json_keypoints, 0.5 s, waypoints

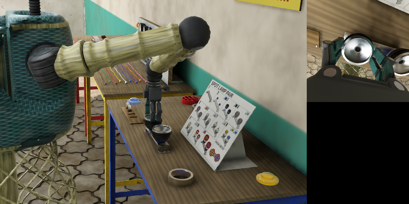R 562 0 101, 1 1 -100, -10 -99 -1, 82. Base. Camera -111 -1659 751, 36 88 -31, 93 -37 3
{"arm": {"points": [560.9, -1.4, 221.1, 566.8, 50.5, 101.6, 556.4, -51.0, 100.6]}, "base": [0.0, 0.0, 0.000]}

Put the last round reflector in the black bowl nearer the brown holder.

{"arm": {"points": [561.0, -1.6, 220.9, 567.5, 55.8, 101.4, 556.0, -56.8, 100.3]}}
